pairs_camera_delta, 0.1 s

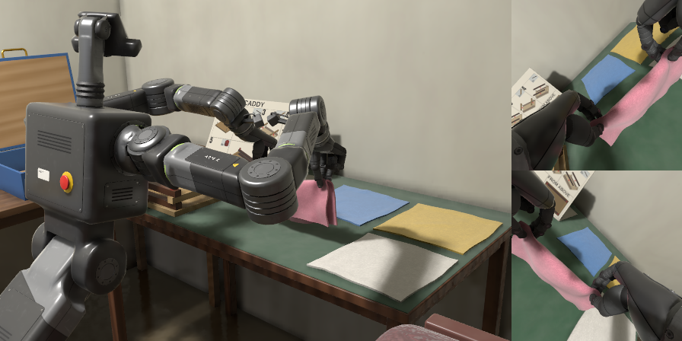R 165 29 1357, 3 96 29, 54 -26 80, 2, tips 16 41 123, 23 59 125, 8 58 124, -10 43 56, -22 42 51. L 27 6 1484, 3 96 29, -79 20 -58, 2, tips 16 -41 122, 22 -58 125, 5 -57 124, -10 -43 56, -22 -42 51. Base. Camera 1349, -3 -96 -29

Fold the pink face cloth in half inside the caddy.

R: position x=-4 y=-4 z=+5 grip=-2 thumb thumb_x=+2 thumb_y=+23 thumb_z=-11 index index_x=-2 index_y=-15 index_z=-6 middle middle_x=-2 middle_y=-12 middle_z=-6 ring ring_x=+0 ring_y=+0 ring_z=+0 little little_x=+1 little_y=-1 little_z=+0 | L: position x=-4 y=-4 z=+5 grip=-2 thumb thumb_x=+3 thumb_y=-22 thumb_z=-11 index index_x=-2 index_y=+13 index_z=-5 middle middle_x=+0 middle_y=+12 middle_z=-6 ring ring_x=+0 ring_y=+1 ring_z=+0 little little_x=+0 little_y=+0 little_z=+0 | base forward=+0 left=+0 turn_left=+0.0
